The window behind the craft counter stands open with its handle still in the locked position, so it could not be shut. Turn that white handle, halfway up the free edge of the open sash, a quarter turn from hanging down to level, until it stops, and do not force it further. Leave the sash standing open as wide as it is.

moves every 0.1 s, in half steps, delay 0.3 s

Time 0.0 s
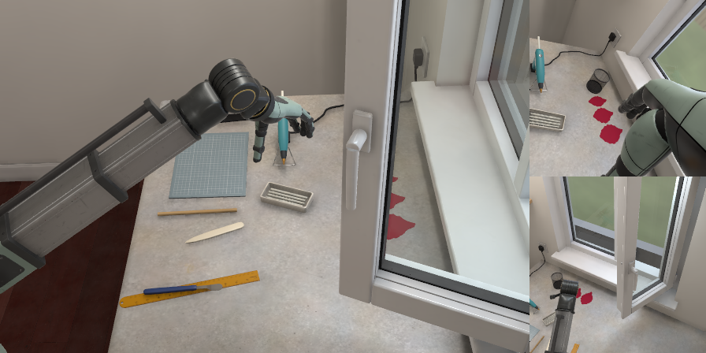C543 R494721514500600500571500570096t515488623i521606624m504606625r487607622e456681484

hold
R496496487506504501500t500503501i500497501m500496500r500496500
R487490464514510503500t500507501i500493501m500493500r500493500
R474480433522518505500t500510501i500490501m500490500r500490500
R464470400528522508500t500511500i500490500m500490500r500490500
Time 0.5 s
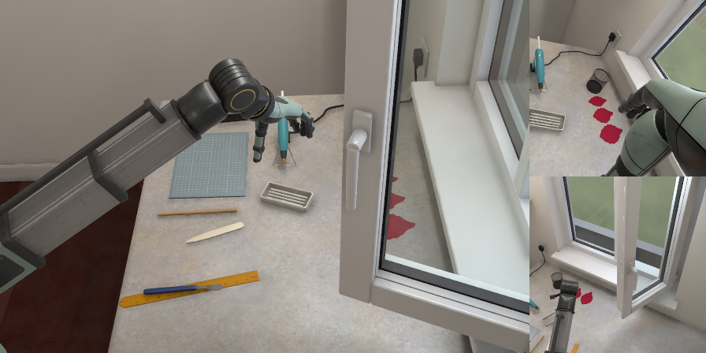C543 R494721514500600500571500570096t515488623i521606624m504606625r487606622e456681484

R457462379532524508500t500510500i500491500m500489500r500490500
R456458367536526509500t500510500i500490500m500489500r500490500
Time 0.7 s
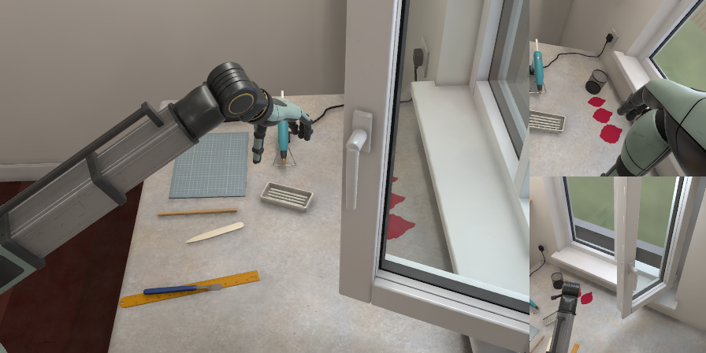C543 R493720511499600504573498568092t515493624i521600626m504601625r488601622e455681481

R460456364536526509500t500506500i500496500m500495500r500495500
R464454364536526509500t500504500i500496500m500496500r500496500
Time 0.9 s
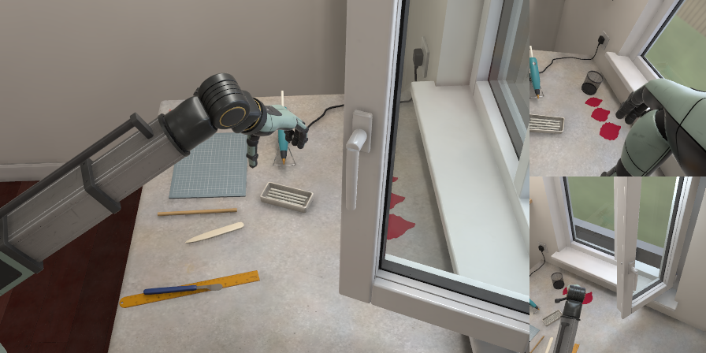C543 R490717503498599512577494563078t515501624i521593626m504594625r488594622e452681474

R470454363535526511500t500505500m500499500
R474452363535528511500t500513500i500493500m500496500r500498500
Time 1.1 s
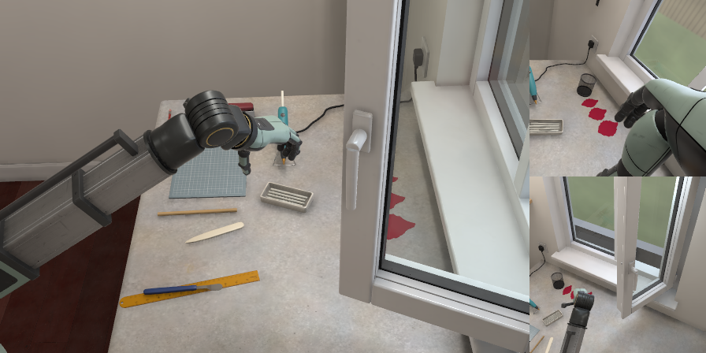C543 R487714493497598522582490557065t515506624i521587626m504587625r488588622e448680462

R480450361535528511500t500501500i500499500m500499500
R486448362534526509500t500496500
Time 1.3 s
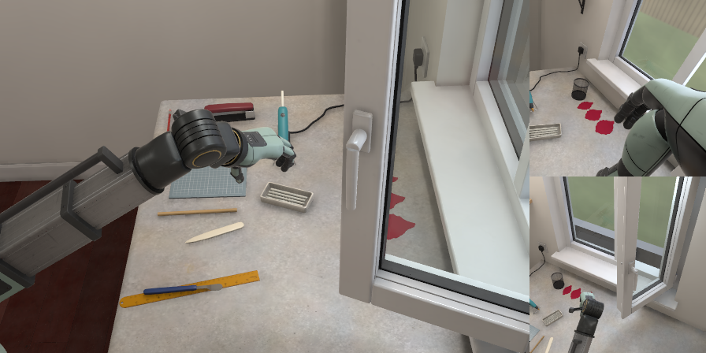C543 R484711483496595531586487550062t515508624i521586626m504586625r488586622e444679451

R492446363534526509500
R500444365534526509500t500497500
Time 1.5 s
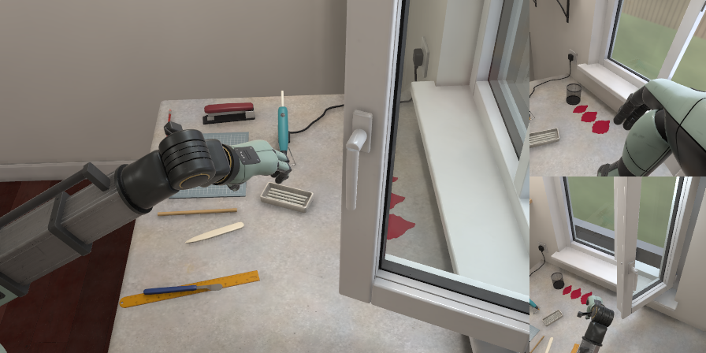C543 R482707472496591540590486542052t515515625i521582626m504584625r488585622e441679440

R508442367536526509500
R519438368536526509500
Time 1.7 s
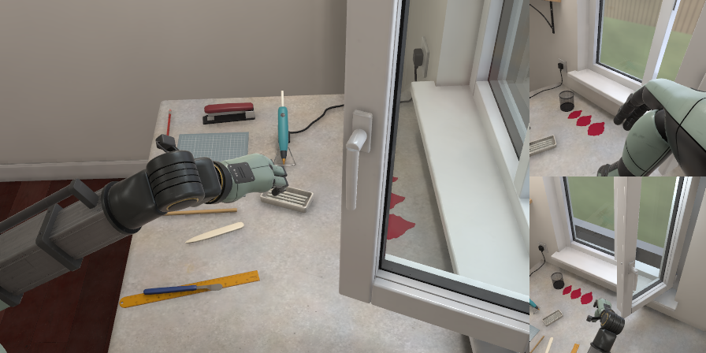C543 R481702462497587549593484534058t515511625i521584626m504584625r488585622e438678429

R529436373536526509500
R542432380534528509500
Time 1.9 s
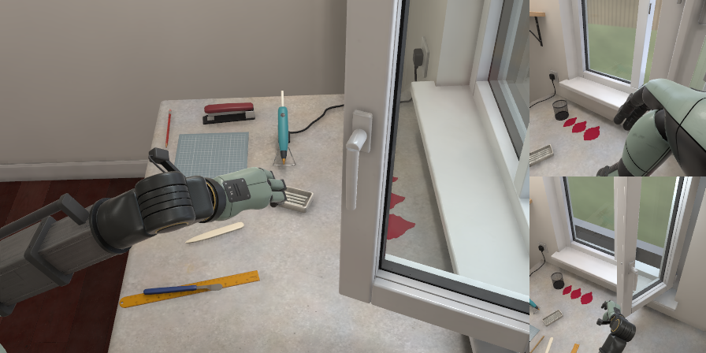C543 R481698452499582557595484526059t515510624i521584626m504584625r488585622e436677419

R557432390534528509500
R573428403534528509500
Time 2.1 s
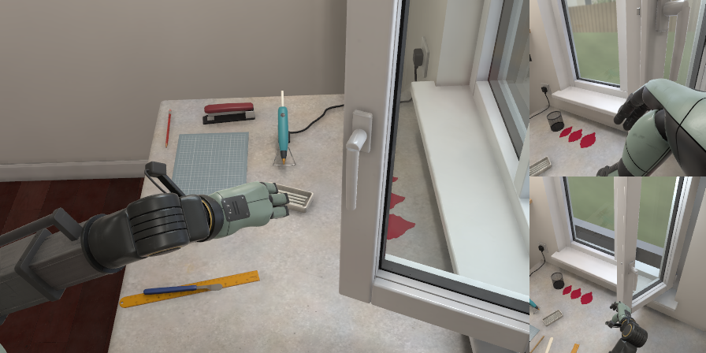C543 R483693441501576565597484517059t515509624i521584626m504584625r488585622e436675409

R589430420536526509500
R603430441536526509500
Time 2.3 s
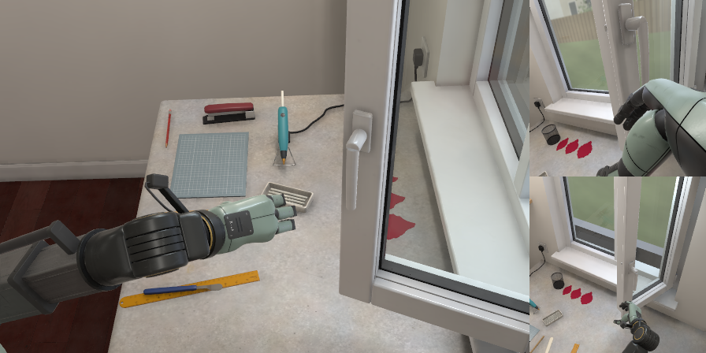C543 R486687432504570572599485509059t515509624i521584626m504584625r488585622e437673400

R611436465536528509500
R612442488536528509500
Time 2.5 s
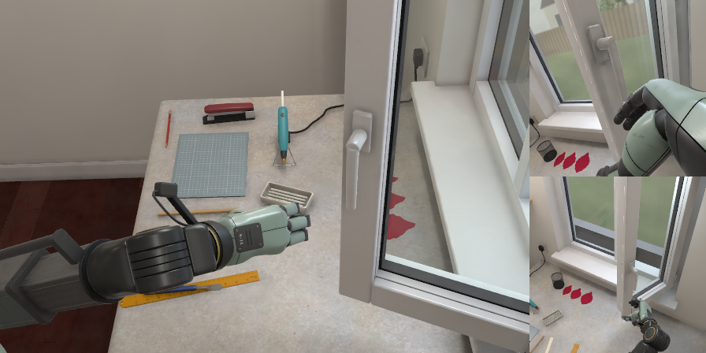C543 R492682425508563577599487500059t515509624i521584626m504584625r488585622e440670393

R601454505534526509500
R585466515530524507500
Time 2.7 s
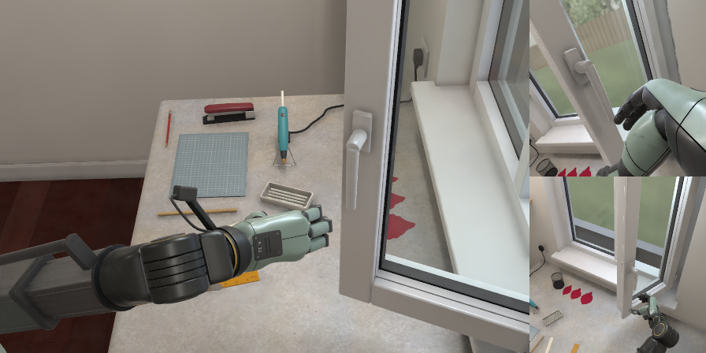C543 R500676420512555582599491492060t515509624i521584626m504584625r488585622e446667388

R560478515522518505500
hold
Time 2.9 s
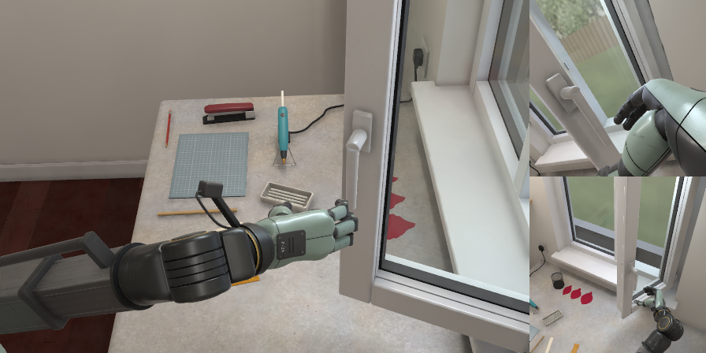C543 R509671419516548586599495484060t515509624i521584626m504584625r488585622e452665386

R515494506506506501500
hold
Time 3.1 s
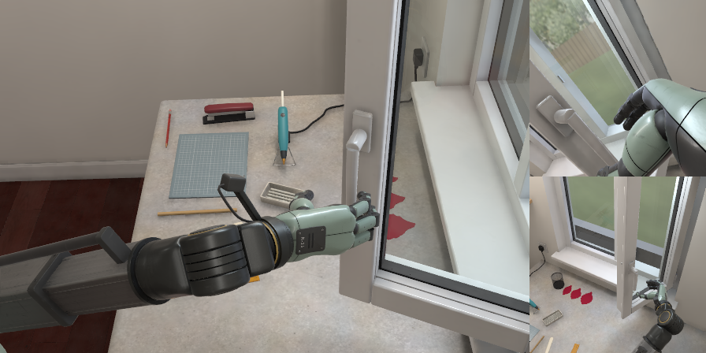C543 R516668421521541589597498478060t515509624i521584626m504584625r488585622e457664387

hold
hold
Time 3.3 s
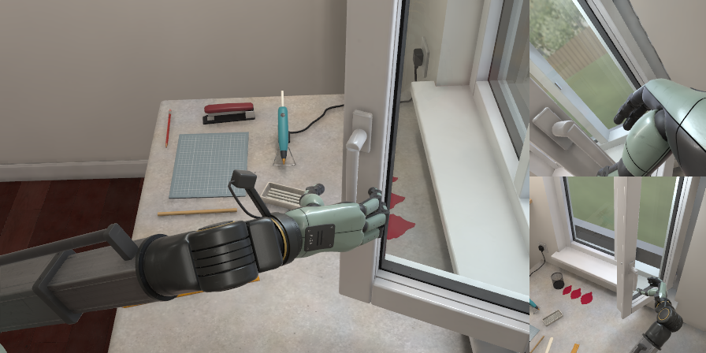C543 R519667421523538589597500475060t515509624i521584626m504584625r488585622e459664388

hold
hold
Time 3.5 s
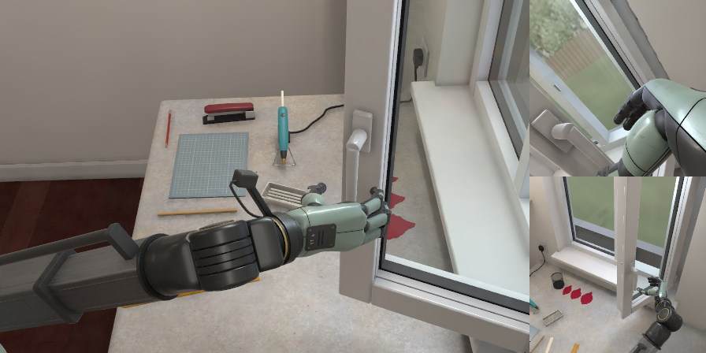C543 R519667421524538590597500474060t515509624i521584626m504584625r488585622e460664389

R500498504
R502498505
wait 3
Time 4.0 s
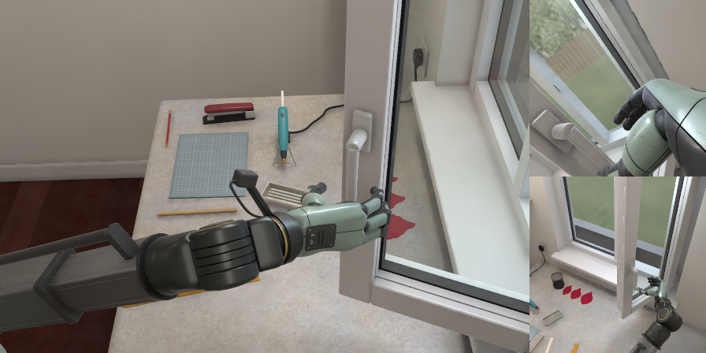C543 R519667421524537590597500474060t515509624i521584626m504584625r488585622e460664389

R511522517500502500500
R524548533
R535572550500504500500
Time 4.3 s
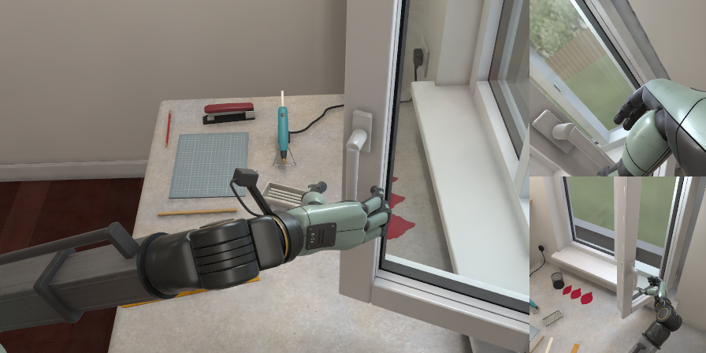C543 R519667422524538590597500474060t515509624i521584626m504584625r488585622e460664389

R540580557500504500500t500502500i500499500m500498500r500498500
R538568558500504500500t500505500i500496500m500495500r500495500
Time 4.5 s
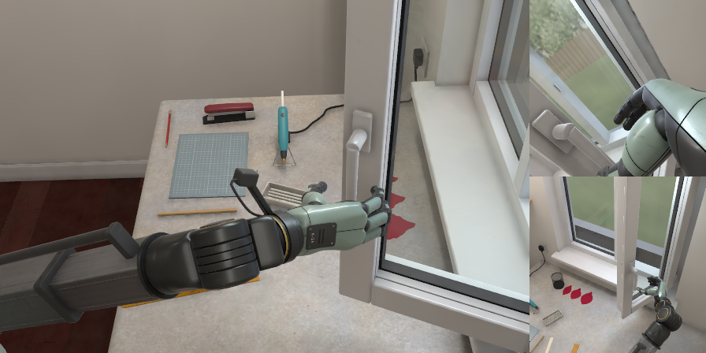C543 R520668422524537590597500474060t515509624i521584626m504584625r488585622e460665390

R531548552t500510500i500495500m500497500
R525530542t500501500i500499500m500499500r500499500
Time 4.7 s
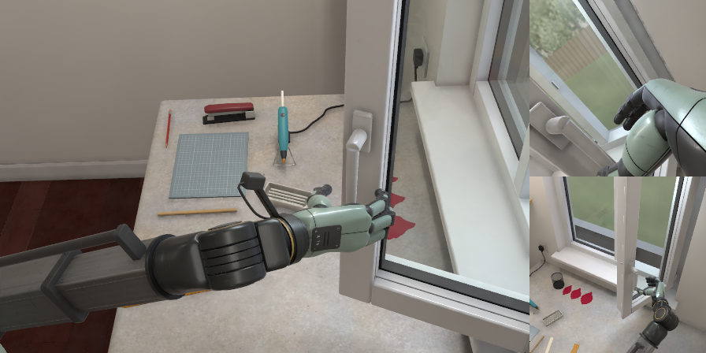C543 R522673425525537589596500473060t515509624i521584626m504584625r488585622e462669393

R522518532t500501500i500499500m500499500r500499500
R525510517t501514498i500492499m500495499r500495500
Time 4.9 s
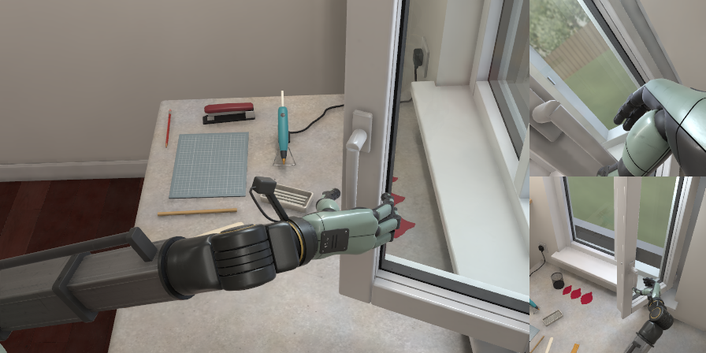C543 R525679430526537589596500472056t515511625i521583626m504582625r488583622e464675397

R527504505t502526495i500486498m500492498r500494500
R531500493497500496500t500501500i500501500m500501500r500501500
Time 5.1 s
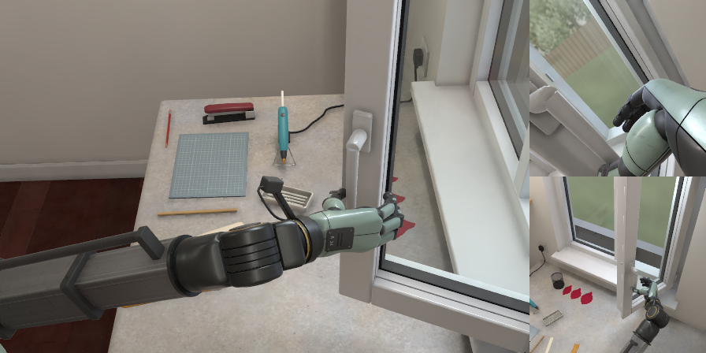C543 R527682433526537589596500472052t515513625i521580626m504581625r488581622e465677400

R538498484496502491500m500503501r500503500
R546496481492500485500i500508501m500504501
